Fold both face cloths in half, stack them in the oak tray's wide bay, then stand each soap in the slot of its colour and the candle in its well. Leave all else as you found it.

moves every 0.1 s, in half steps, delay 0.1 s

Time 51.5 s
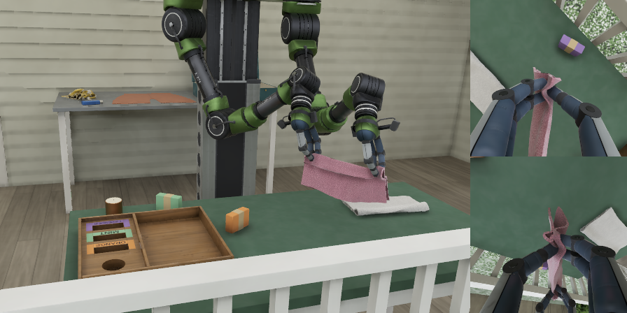C517 R557592567525595482557500582000t500506641i512520645m488521645e493582635 L597592539525595482443500418000t500506645i512489646m488490646e575579640

B508511421
B508511419
B508511418
B507511419
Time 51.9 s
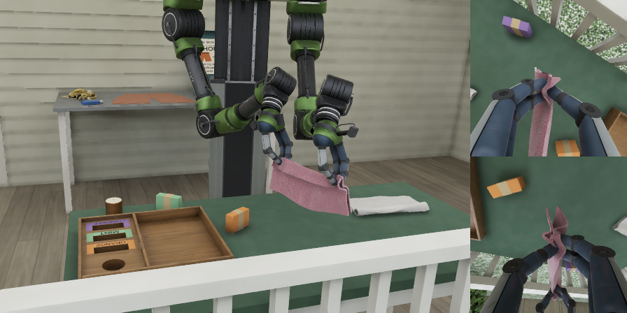C517 R531592555520595477575500567000t500506641i512520645m488521645e485582636 L563592519520595477426500433000t500506645i512489646m488491646e566579623

B507511422
B507510427
B507509432
B506508438
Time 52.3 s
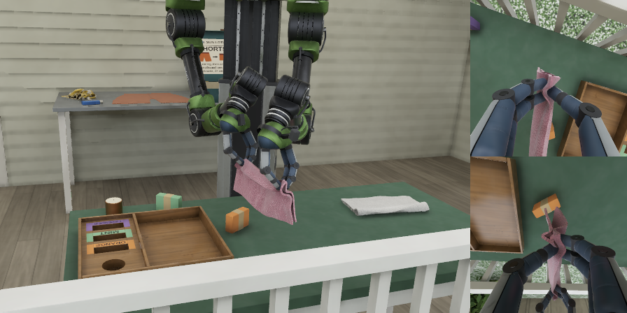C517 R504592551515595473588500548000t500506641i512520645m488521645e477582640 L527592508515595473412500452000t500506645i512490646m488491646e553579608

B505508446
B504506456
B503505466
B502503476
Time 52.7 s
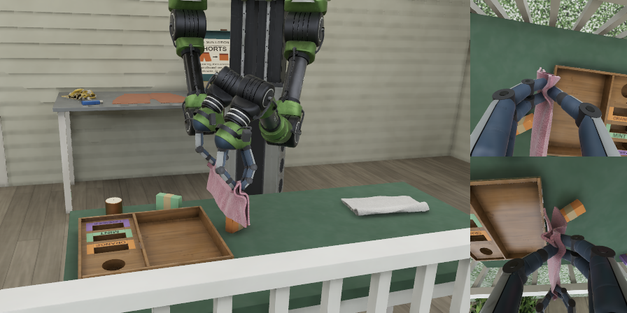C517 R486592551511595471594500535000t500506641i512520645m488521645e472582644 L502592505511595471406500465000t500506645i512490646m488491646e542579600

B501502487
hold
hold
hold
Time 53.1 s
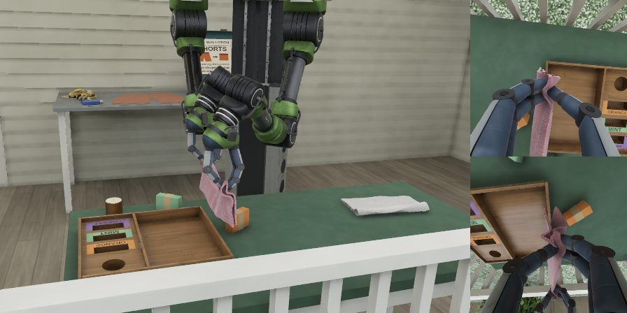C517 R482592551510595471595500531000t500506641i512520645m488521645e471582645 L497592505510595471405500469000t500506645i512490646m488491646e539579598

hold
hold
R500516504 L502516504
R504536506 L504536508
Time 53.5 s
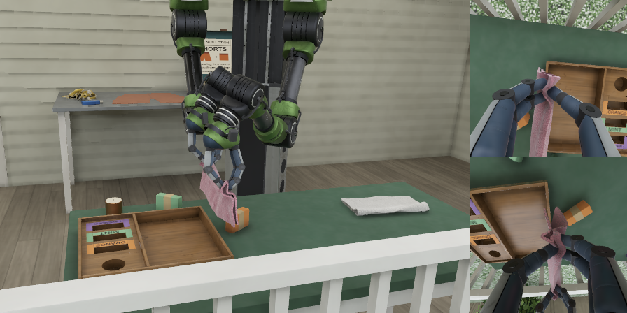C517 R482592551510595471595500531000t500506641i512520645m488521645e471582645 L497592505510595471405500469000t500506645i512490646m488491646e539579598

R509562510 L511562509
R507576510500498500500 L509574510500498500500
R490580505 L492580504
R470576496 L472574495
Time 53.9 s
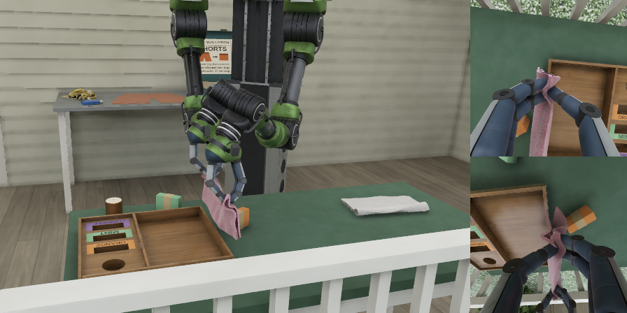C517 R483603552510595471595500532000t500506641i512520645m488521645e470584649 L499603506510595471405500468000t500506645i512490646m488491646e541581602

R445564487 L447564487
R431554480 L433554479
R425548478 L425548478
R423548478498500500500 L425546478
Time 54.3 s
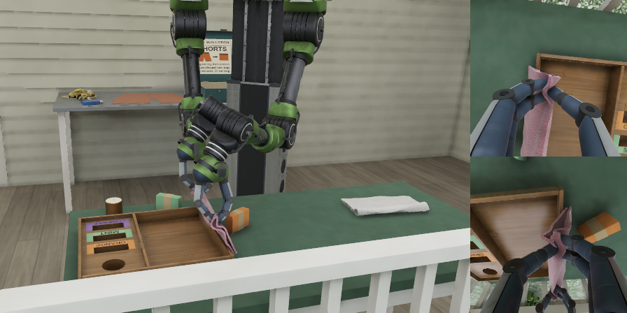C517 R474615549510595472595500532000t500506641i512520645m488521645e467586652 L490615504510595471405500467000t500506645i512490646m488491646e538581602

R425548478 L427548478
R427550478 L429550478
R429552478 L431552478
R433554479 L435554479
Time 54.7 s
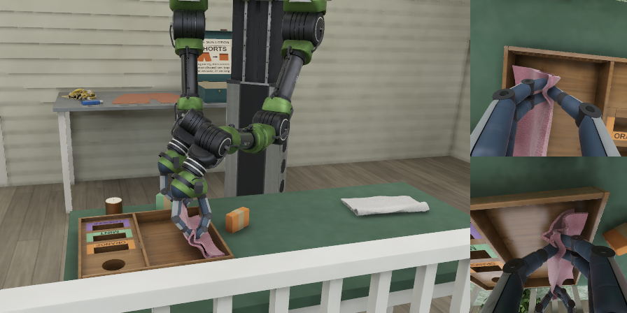C517 R461624545510595471595500532000t500506641i512520645m488521645e462587652 L477624499510595471405501467000t500506645i512490646m488491646e532576597

R443548483 L445546485
R455536488 L457536488
R474520493 L476520495
R488508499 L490508499
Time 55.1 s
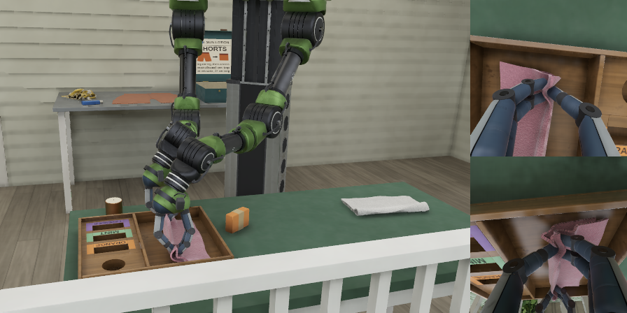C517 R452632542510595471595500532000t500506641i512520645m488521645e459586650 L467632496510595471405500467000t500506645i512490646m488491646e525569591

hold
hold
L502498502498500500500
hold
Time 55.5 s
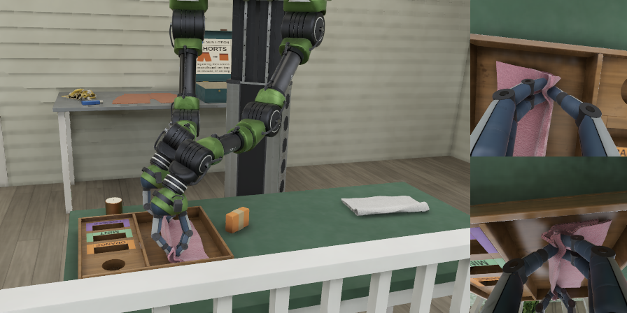C517 R451633542510595471595500532000t500506641i512520645m488521645e459586650 L466633496510595471405500468000t500506645i512490646m488491646e524568590

L500498502
Lt500476485i500518491
R496496502t500507495i500487496m500487496 L498496502t500484490i500512494m500512494
R494494500t500489502i500494499m500493499 L496494500t500501498i500501499m500500499
R492494500t500477504i500498501m500498501 L492494498t500513501i500492501m500491501
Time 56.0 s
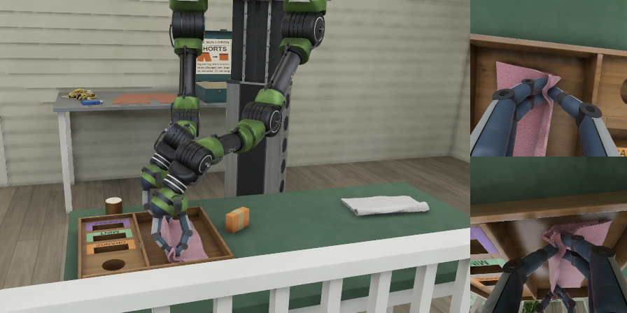C517 R450633542510595471595500532000t500505641i512520646m488520645e459586650 L466632496510595470405500467000t500506645i512490646m488491646e524568591

R492494498t500475504i500499501m500499501 L492494498t500514501i500491501m500490501
R492494498t500477503 L492494500t500514501i500490501m500490501
R494490498t500489501 L494490500t500506500i500495500m500495500
R496478500t500498500 L496476502t500501500i500499500m500499500
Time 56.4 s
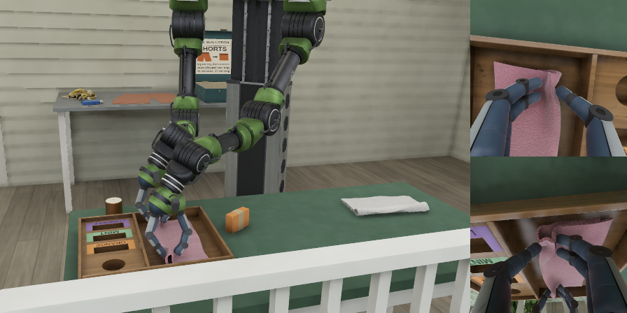C517 R449632541510595471595500532023t500478646i512519647m488519646e458586650 L465632495510595470405500468022t500521645i512481647m488481646e523567590

R498458502t500503500 L498458502
R500430502 L502430504
R504408502502498500500t500497500i500506500m500506500 L510410505502498500500t500505500i500495500m500495500
R518408501506490504500t500494500i500507500m500507500 L537406512508490504500t500507500i500493500m500493500
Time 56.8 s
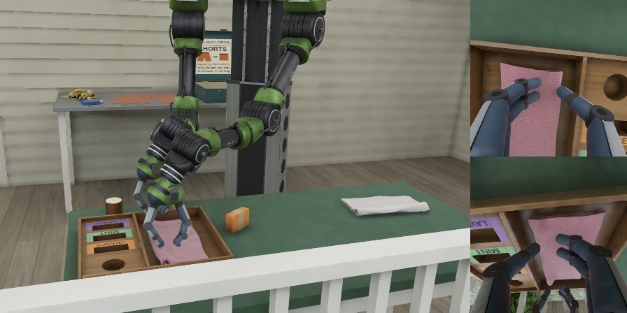C517 R449624541510595471595500532023t500479646i512519647m488519646e458586649 L464624495510595470405500468022t500520645i512481646m488481646e523567590

R530422502515478509500 L567422521515478509500t500506500
R544450504523466515500 L600450529523466513500
R552470503529458517500 L618472532529458517500
R554488505529456517500 L622488534531456516500
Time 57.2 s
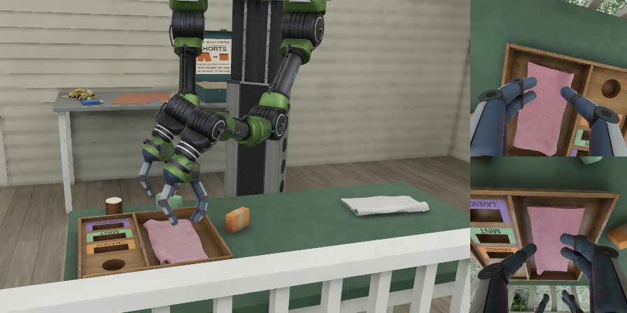C517 R454611542508598481589502545035t500473646i512526647m488525647e460583644 L476611499508598480411498455035t500527646i512474647m488474646e528571592

R550494505527460515500 L612496532529460515500
R540496504521468513500 L590498527523468511500
R528498505515478509500 L563498519517478509500
R514498503508488506500 L535498512
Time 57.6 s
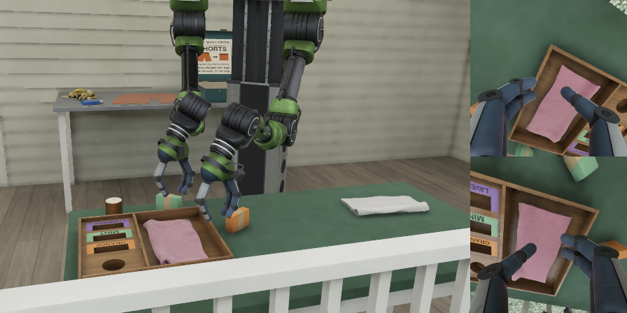C517 R462610542501600497576501565036t500473646i512526647m488526647e464579638 L495611504501600497423499436036t500527646i512474647m488474646e538577595

L514500507504494502500
hold
L500498502
hold
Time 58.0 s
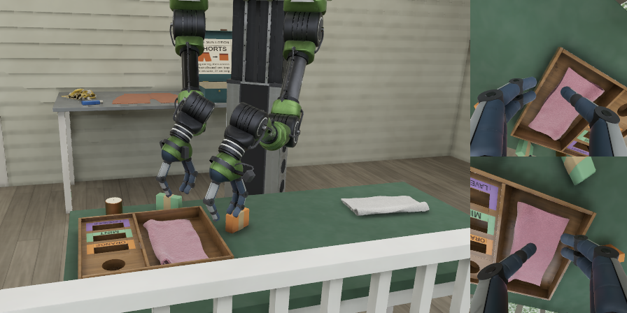C517 R463611542499600500574500567036t500473646i512526647m488526647e465579637 L498611505500600500426500433036t500527646i512474647m488474646e540578595

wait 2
B500500501
B499500508
B498500518
B497499528
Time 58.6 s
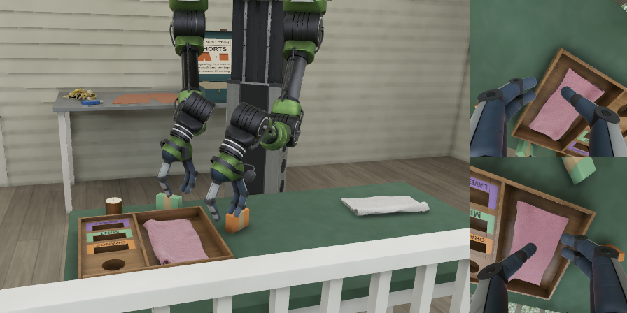C517 R464611542500600500573500568036t500473646i512526647m488526647e465579637 L499611505500600500427500432036t500527646i512474647m488474646e541577595

B497499536
B496499545
B495499554
B494498561
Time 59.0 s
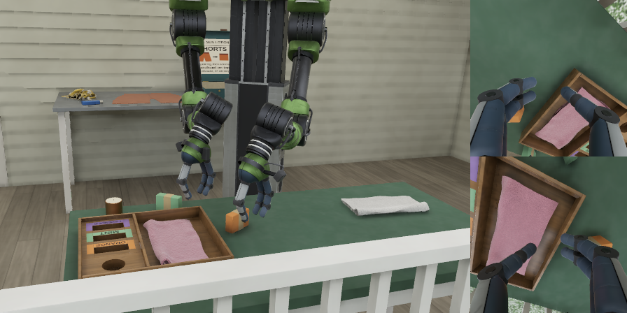C517 R480611539500600500566500575036t500473646i512526647m488526647e471579633 L518610505500600500434500425036t500527646i512474647m488474646e550578600

B493498567
R500498504 B492498572
B492498577
B492497580
